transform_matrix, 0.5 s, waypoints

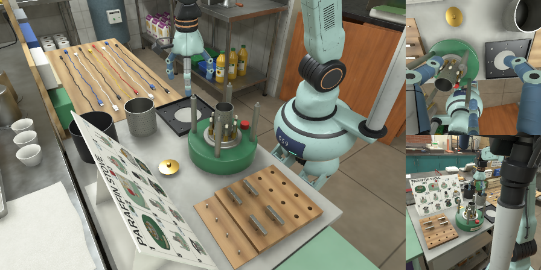R 429 -130 251, -1 1 -100, -57 -82 0, 115, tips 0 -65 147, 57 33 147, -57 33 147. Base. Camera 789 478 627, -43 -64 -64, -83 56 0
matrix: 0.823 -0.568 -0.009 0.429 -0.568 -0.823 0.010 -0.130 -0.013 -0.003 -1.000 0.251; gripper: 0.115; thumb: 0.000 -0.065 0.147; index: 0.057 0.033 0.147; middle: -0.057 0.033 0.147
base: 0.000 0.000 0.000

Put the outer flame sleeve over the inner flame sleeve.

matrix: 0.823 -0.568 -0.007 0.528 -0.568 -0.823 0.003 -0.287 -0.007 0.001 -1.000 0.172; gripper: 0.124; thumb: 0.000 -0.070 0.146; index: 0.061 0.035 0.147; middle: -0.061 0.035 0.147
